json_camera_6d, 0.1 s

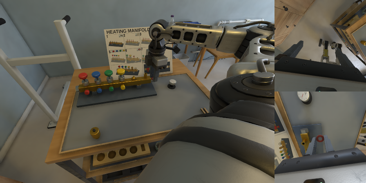R 80 -70 567, 0 73 68, 34 64 -69, 26. L -425 185 92, 0 73 69, 69 -50 53, 110. Base. Head -47 43. Camera 1271, 0 -73 -69
{"right": {"position": [0.080, -0.070, 0.567], "rotation": [0.939, -0.238, 0.249, 0.345, 0.639, -0.688], "gripper": 0.026}, "left": {"position": [-0.425, 0.185, 0.092], "rotation": [-0.728, -0.471, 0.498, 0.686, -0.499, 0.530], "gripper": 0.110}, "base": [0.000, 0.000, 0.000], "head": [-0.814, 0.756]}

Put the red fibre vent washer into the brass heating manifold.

{"right": {"position": [0.027, -0.090, 0.584], "rotation": [0.786, -0.420, 0.453, 0.618, 0.538, -0.574], "gripper": 0.017}, "left": {"position": [-0.425, 0.185, 0.092], "rotation": [-0.728, -0.471, 0.498, 0.686, -0.500, 0.529], "gripper": 0.110}, "base": [0.000, 0.000, 0.000], "head": [-0.814, 0.756]}
